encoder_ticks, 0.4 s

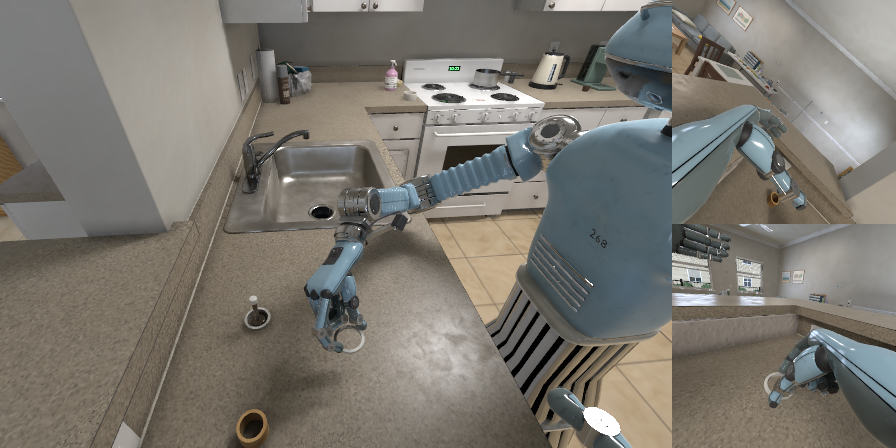R joints 51 28 -30 93 72 -58 17, 548 98 90, -33 45 -83, 73 68 8, 22, tips 17 52 128, 17 113 128, 7 69 75, -9 63 64, -21 61 56. L joints -19 73 46 125 77 -36 97, 484 358 328, 49 -86 -16, -87 -50 5, 108, tips 16 -23 126, 25 -155 127, 7 -155 127, -11 -156 122, -28 -156 103. Torso joints 401. Camera 595 399 557, -7 -79 -60, -100 9 0
2623,2372,1704,3111,2869,1393,2247,22,17,52,128,17,113,128,7,69,75,-9,63,64,-21,61,56,1836,2877,2567,3465,2921,1644,3150,108,16,-23,126,25,-155,127,7,-155,127,-11,-156,122,-28,-156,103,401

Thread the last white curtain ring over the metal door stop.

2607,2383,1733,3113,2713,1432,2418,19,16,54,128,17,110,127,7,68,73,-9,63,64,-20,61,57,1836,2877,2567,3465,2920,1644,3151,108,16,-23,126,25,-155,127,7,-155,127,-11,-156,122,-28,-156,103,401
